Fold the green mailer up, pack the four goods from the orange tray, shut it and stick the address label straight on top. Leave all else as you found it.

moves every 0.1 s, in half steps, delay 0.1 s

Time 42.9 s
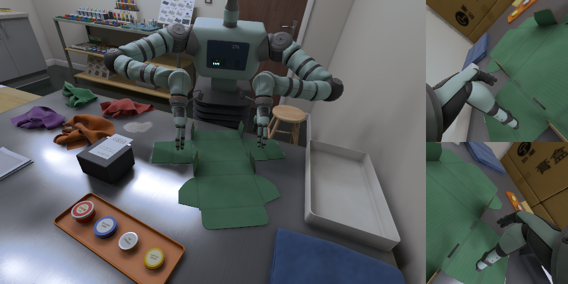C537 R477617405500600498504498400081t512490603i518589604m503590605e408571462 L547617415500600498495502600081t513511603i518411604m503410606e620581454

R503558504 L502560505
R501530503 L501530503500502500500
R501518503 L501518503
R501514503 L500514504e498502499
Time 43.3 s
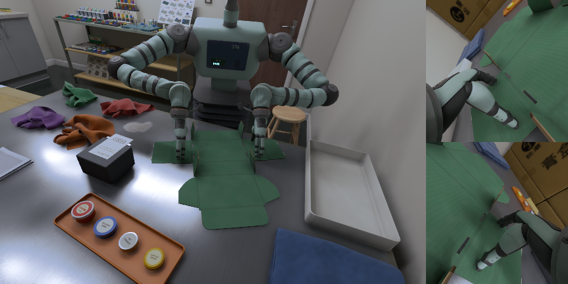C537 R477628406500600498504498400081t512490603i518589604m503590605e409576463 L547628415500600498496502600081t513511603i518411604m503410605e620586457

R501514503 L501514503
Rt501499500
Rm501497501
Lm500503501
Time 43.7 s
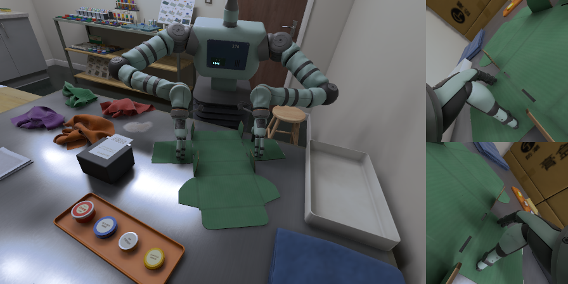C537 R477629406500600497504497400081t512489603i518589604m503591604e409577463 L547629415500600497496503600081t513511603i518411604m503409605e620586456

R500512500 L500512500
Rt502500500m501497502
hold
R501512507503502499500m501497502 L501512498504502500500
R499512513503506499500 L503512495504506500500
R501512523503510499500 L503512490503512499500t500498501m501502502
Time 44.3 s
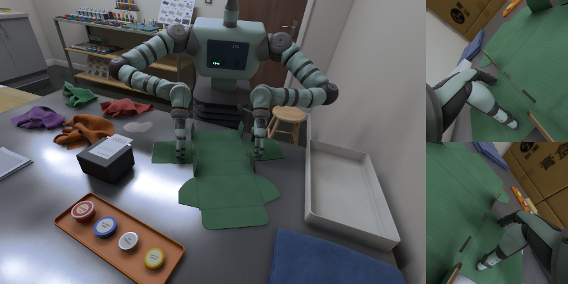C537 R477629407500600497502497400081t512491603i518589604m504593605e409577463 L547629415500600497498503600081t513513603i518411604m503412604e620585456

R501512535502514501500m500494502 L504512489504516500500
R502512538502518501500t503498500m500493502 L503512486504516500500
R502512533503518499500e503510502 L504514484504516500500t499495502m502499502
R501514526503512499500m500492502e503506502 L503514486506514501500m501498502
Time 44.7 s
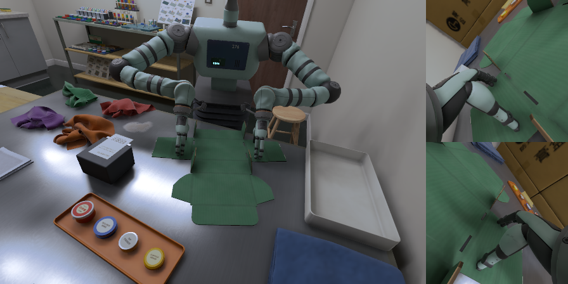C537 R477629413500600497490497401081t512491604i518589604m504592605e409579464 L548629412500600496510504599081t513514602i518411604m504414605e622583457

R503514520503508499500 L503514490506508501500t499494502m501497501
Rt502497499m499491501 L502514497504504500500t499494502m501496501
L501514498t499494502
Rm499490501
